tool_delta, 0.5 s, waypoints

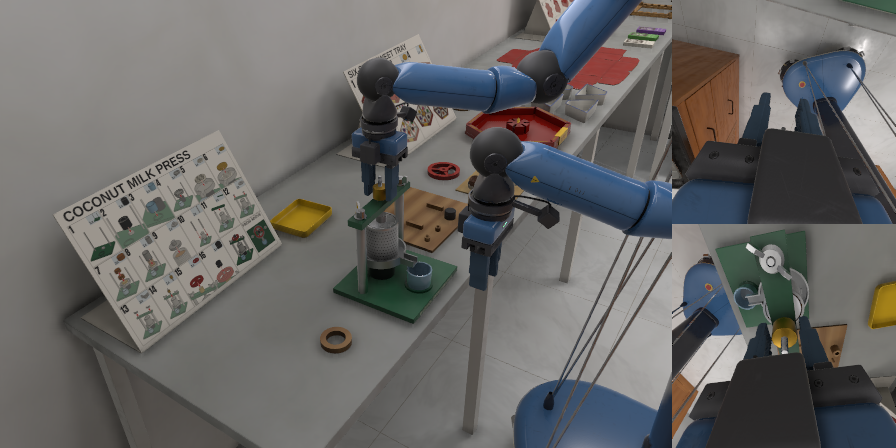R 56 572 1018, 0 100 0, -84 0 54, 38. L 213 613 789, 0 100 0, 57 0 82, 34. Base. Camera 788, -3 54 84, 100 6 0

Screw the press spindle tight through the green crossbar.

R500499500500500365500 B500500500
